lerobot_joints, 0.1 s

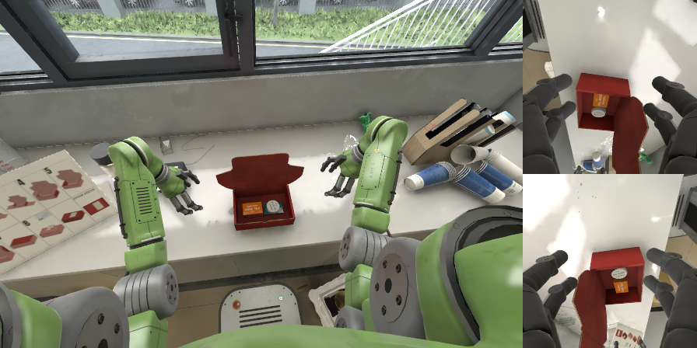R joints 27 -22 84 48 134 155 -77, 451 -300 195, 4 31 -95, -99 15 0, 89, tips 18 -55 147, 18 50 146, -18 50 147, -18 -50 147. L joints 10 -30 83 60 139 148 -55, 453 181 195, 4 -31 -95, 99 13 -1, 91, tips 18 56 147, 18 -51 147, -18 -51 147, -18 51 147. Torso joints 779. Base. Head -7 56. Camera 103 -9 814, 55 -7 -83, -13 -99 0
{"right_j1.pos": 26.9, "right_j2.pos": -21.9, "right_j3.pos": 83.9, "right_j4.pos": 48.4, "right_j5.pos": 133.7, "right_j6.pos": 154.6, "right_j7.pos": -76.6, "right_grip.pos": 70, "right_thumb_x.pos": 18.4, "right_thumb_y.pos": -55.3, "right_thumb_z.pos": 146.9, "right_index_x.pos": 18.4, "right_index_y.pos": 49.5, "right_index_z.pos": 146.4, "right_middle_x.pos": -18.4, "right_middle_y.pos": 50.4, "right_middle_z.pos": 146.8, "right_ring_x.pos": -18.4, "right_ring_y.pos": -49.7, "right_ring_z.pos": 146.7, "left_j1.pos": 9.7, "left_j2.pos": -29.8, "left_j3.pos": 83.2, "left_j4.pos": 59.7, "left_j5.pos": 139.5, "left_j6.pos": 148.3, "left_j7.pos": -54.6, "left_grip.pos": 72, "left_thumb_x.pos": 18.2, "left_thumb_y.pos": 55.8, "left_thumb_z.pos": 146.9, "left_index_x.pos": 18.4, "left_index_y.pos": -51.0, "left_index_z.pos": 146.8, "left_middle_x.pos": -18.4, "left_middle_y.pos": -50.7, "left_middle_z.pos": 146.7, "left_ring_x.pos": -18.4, "left_ring_y.pos": 51.4, "left_ring_z.pos": 146.8, "t1.pos": 779.0, "forward.pos": 0.0, "left.pos": 0.0, "turn_left.pos": 0.0, "pan.pos": -7.2, "tilt.pos": 56.1}

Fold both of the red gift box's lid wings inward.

{"right_j1.pos": 26.7, "right_j2.pos": -18.8, "right_j3.pos": 80.3, "right_j4.pos": 48.4, "right_j5.pos": 135.8, "right_j6.pos": 153.0, "right_j7.pos": -75.4, "right_grip.pos": 57, "right_thumb_x.pos": 18.4, "right_thumb_y.pos": -47.8, "right_thumb_z.pos": 146.4, "right_index_x.pos": 18.4, "right_index_y.pos": 37.0, "right_index_z.pos": 137.3, "right_middle_x.pos": -18.4, "right_middle_y.pos": 38.5, "right_middle_z.pos": 139.8, "right_ring_x.pos": -18.4, "right_ring_y.pos": -37.8, "right_ring_z.pos": 138.7, "left_j1.pos": 10.3, "left_j2.pos": -26.5, "left_j3.pos": 80.7, "left_j4.pos": 58.1, "left_j5.pos": 141.7, "left_j6.pos": 146.9, "left_j7.pos": -55.0, "left_grip.pos": 59, "left_thumb_x.pos": 18.2, "left_thumb_y.pos": 48.3, "left_thumb_z.pos": 146.9, "left_index_x.pos": 18.4, "left_index_y.pos": -40.1, "left_index_z.pos": 140.8, "left_middle_x.pos": -18.4, "left_middle_y.pos": -38.8, "left_middle_z.pos": 140.2, "left_ring_x.pos": -18.4, "left_ring_y.pos": 40.4, "left_ring_z.pos": 141.3, "t1.pos": 779.0, "forward.pos": 0.0, "left.pos": 0.0, "turn_left.pos": 0.0, "pan.pos": -7.2, "tilt.pos": 56.1}
